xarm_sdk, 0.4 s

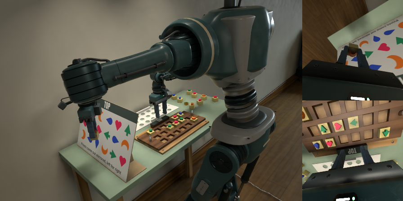R 389 5 82, -1 0 -100, -3 100 0, 46. L 348 420 188, -1 0 -100, 74 -67 -1, 28. Base. Camera -374 764 628, 68 -62 -40, -70 -71 -9
right.set_servo_cartesian([389.0, 5.4, 82.1, 179.9, -0.7, -178.5])
right.set_gripper_position(358)
left.set_servo_cartesian([348.1, 419.6, 188.3, -179.6, 0.1, 47.6])
left.set_gripper_position(218)
base.move(0.0, 0.0, 0.0)

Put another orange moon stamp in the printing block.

right.set_servo_cartesian([409.2, -88.7, 81.9, 179.8, -0.6, -176.7])
left.set_servo_cartesian([353.3, 365.4, 266.4, -180.4, 0.2, 53.2])
left.set_gripper_position(197)
